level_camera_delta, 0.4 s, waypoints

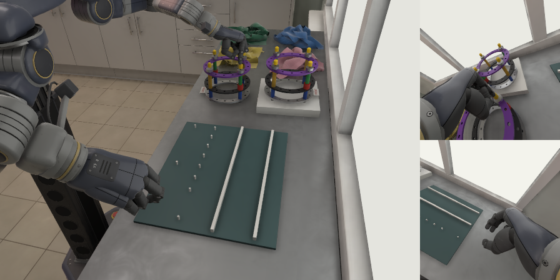R -143 409 381, 6 94 34, 99 0 -17, 24, tips 15 27 125, 24 66 125, 7 67 125, -10 40 66, -22 39 60. L 84 474 1054, 24 97 -6, -96 23 -15, 0, tips 21 -44 80, 17 -47 124, 6 -44 74, -10 -40 66, -22 -39 60. Base. Camera 641, -3 62 79, 100 4 0

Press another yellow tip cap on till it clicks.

R503500501500500500501t500500500i500501500m500501500r500500500l500500500 L504485526500500503500t501500499i500499501m500500501r500500500l500500500 B500500500
